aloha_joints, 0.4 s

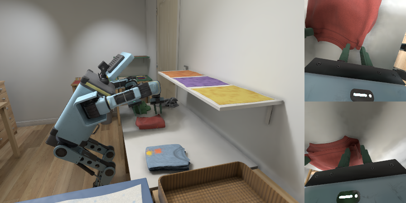R joints 141 0 -110 71 -79 99 -21, 561 -42 45, 2 -41 -91, 100 -4 4, 32. L joints 129 25 -90 130 75 -69 17, 393 -23 42, 20 -41 -89, -98 -3 -21, 32. Torso joints 274. Base. Camera 211 -1318 598, 22 92 -33, 97 -23 -1
[2.248, 0.441, -1.567, 2.265, 1.308, -1.206, 0.303, 0.29, 2.464, -0.005, -1.914, 1.239, -1.375, 1.726, -0.360, 0.29, 0.274, 0.000, 0.000, 0.000]

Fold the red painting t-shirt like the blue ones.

[2.252, 0.448, -1.563, 2.272, 1.314, -1.208, 0.301, 0.29, 2.466, -0.014, -1.911, 1.225, -1.373, 1.732, -0.365, 0.29, 0.274, 0.000, 0.000, 0.000]
